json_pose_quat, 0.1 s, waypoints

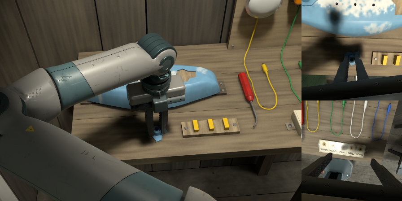R 486 -192 153, 0 0 -100, 0 -100 0, 128. L 494 340 21, -1 0 -100, 18 -98 0, 20. Camera -53 378 770, 65 -3 -76, -7 -100 -2
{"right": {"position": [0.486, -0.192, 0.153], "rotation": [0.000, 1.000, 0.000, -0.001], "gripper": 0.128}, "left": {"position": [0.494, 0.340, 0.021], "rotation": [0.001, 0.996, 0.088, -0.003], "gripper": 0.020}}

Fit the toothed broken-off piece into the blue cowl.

{"right": {"position": [0.485, -0.192, 0.153]}, "left": {"position": [0.521, 0.323, 0.077], "rotation": [0.002, 1.000, 0.030, -0.003], "gripper": 0.000}}
